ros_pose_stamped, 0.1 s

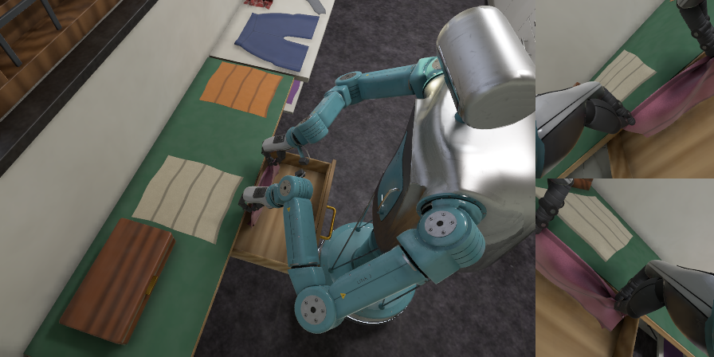R 507 -42 814, 1 0 -100, 100 0 1, 0, tips 14 36 124, 20 49 125, 4 50 125. L 507 141 815, 2 0 -100, -100 0 -2, 0, tips 11 -51 121, 21 -43 123, 4 -62 124. Base. Camera 378 566 1696, 12 -52 -85, -96 -29 4
right_pose: {position: {x: 0.5072, y: -0.0424, z: 0.8138}, orientation: {x: 0.706, y: 0.708, z: 0.006, w: 0.004}}
right_gripper: {position: 0.0000}
right_thumb: {thumb_x: 0.0142, thumb_y: 0.0360, thumb_z: 0.1243}
right_index: {index_x: 0.0204, index_y: 0.0492, index_z: 0.1252}
right_middle: {middle_x: 0.0036, middle_y: 0.0500, middle_z: 0.1246}
left_pose: {position: {x: 0.5069, y: 0.1409, z: 0.8150}, orientation: {x: -0.709, y: 0.705, z: -0.005, w: 0.006}}
left_gripper: {position: 0.0000}
left_thumb: {thumb_x: 0.0112, thumb_y: -0.0513, thumb_z: 0.1206}
left_index: {index_x: 0.0207, index_y: -0.0427, index_z: 0.1228}
left_middle: {middle_x: 0.0042, middle_y: -0.0617, middle_z: 0.1244}
base: {forward: 0.0000, left: 0.0000, turn_left: 0.000}

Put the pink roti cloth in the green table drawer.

right_pose: {position: {x: 0.4953, y: -0.0433, z: 0.8018}, orientation: {x: 0.706, y: 0.708, z: 0.008, w: 0.008}}
right_thumb: {thumb_x: 0.0169, thumb_y: 0.0527, thumb_z: 0.1182}
right_index: {index_x: 0.0198, index_y: 0.0371, index_z: 0.1202}
right_middle: {middle_x: 0.0040, middle_y: 0.0470, middle_z: 0.1232}
left_pose: {position: {x: 0.4953, y: 0.1410, z: 0.8030}, orientation: {x: -0.709, y: 0.705, z: -0.009, w: 0.008}}
left_thumb: {thumb_x: 0.0178, thumb_y: -0.0665, thumb_z: 0.1133}
left_index: {index_x: 0.0188, index_y: -0.0312, index_z: 0.1168}
left_middle: {middle_x: 0.0039, middle_y: -0.0565, middle_z: 0.1225}
